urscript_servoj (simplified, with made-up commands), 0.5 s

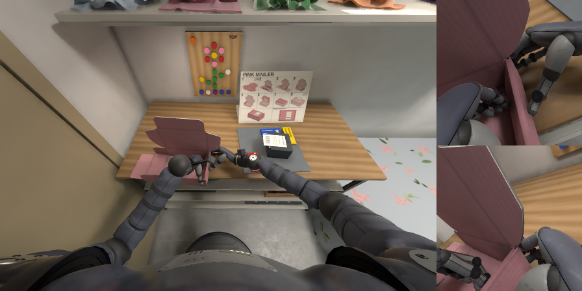R joints 32 26 -63 77 122 -21 -13, 506 47 831, -25 88 -41, 96 28 2, 84, tips 14 -1 126, 20 97 127, 4 98 126, -12 95 122, -28 96 107. L joints 7 15 -31 116 7 -85 45, 437 77 830, -14 -22 -97, -98 -8 16, 91, tips 14 10 123, 20 -95 126, 4 -97 125, -12 -96 122, -28 -96 106. Torso joints 746. Base. Head 0 53. Camera 123 0 1450, 61 0 -79, 0 -100 0
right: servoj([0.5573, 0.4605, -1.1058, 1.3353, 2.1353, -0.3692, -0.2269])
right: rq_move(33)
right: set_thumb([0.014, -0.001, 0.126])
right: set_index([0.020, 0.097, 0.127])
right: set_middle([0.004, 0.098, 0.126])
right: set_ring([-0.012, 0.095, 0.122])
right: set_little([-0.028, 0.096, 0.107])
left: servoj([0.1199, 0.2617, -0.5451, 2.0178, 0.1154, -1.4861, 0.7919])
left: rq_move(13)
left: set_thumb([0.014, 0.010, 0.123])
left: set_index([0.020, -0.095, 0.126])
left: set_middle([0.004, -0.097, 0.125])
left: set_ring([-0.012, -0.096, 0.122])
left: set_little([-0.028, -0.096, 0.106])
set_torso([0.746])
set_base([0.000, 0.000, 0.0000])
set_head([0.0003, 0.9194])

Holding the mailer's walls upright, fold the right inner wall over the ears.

right: servoj([0.5569, 0.4583, -1.1083, 1.3357, 2.1343, -0.3716, -0.2262])
right: rq_move(72)
right: set_thumb([0.015, 0.000, 0.127])
right: set_index([0.021, 0.096, 0.127])
right: set_ring([-0.012, 0.096, 0.122])
right: set_little([-0.028, 0.096, 0.106])
left: servoj([0.1603, 0.2870, -0.5163, 1.9497, 0.3272, -1.4446, 0.6596])
left: rq_move(15)
left: set_thumb([0.015, 0.008, 0.123])
left: set_index([0.021, -0.096, 0.126])
left: set_middle([0.004, -0.099, 0.125])
set_base([0.000, 0.000, 0.0001])
